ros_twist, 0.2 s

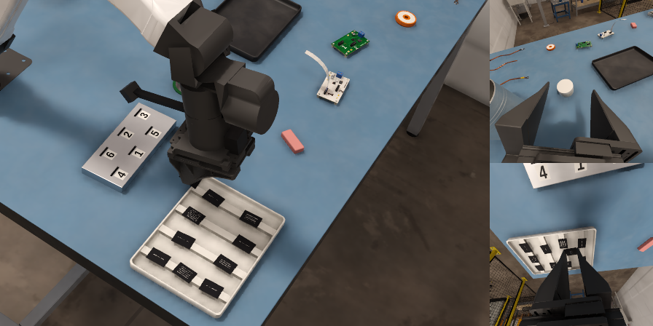R 463 -313 75, 22 4 -97, -5 100 3, 20. L 280 335 107, 85 -29 -45, -44 -85 -29, 75. Camera 743 -930 919, -20 61 -76, 87 47 15

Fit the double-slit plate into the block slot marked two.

right_twist: {linear: {x: -0.167, y: 0.057, z: 0.017}, angular: {x: 0.02, y: 0.69, z: 0.04}}
right_gripper: {position: 0.019}
left_twist: {linear: {x: 0.000, y: 0.000, z: 0.000}, angular: {x: 0.00, y: 0.00, z: 0.00}}
left_gripper: {position: 0.075}
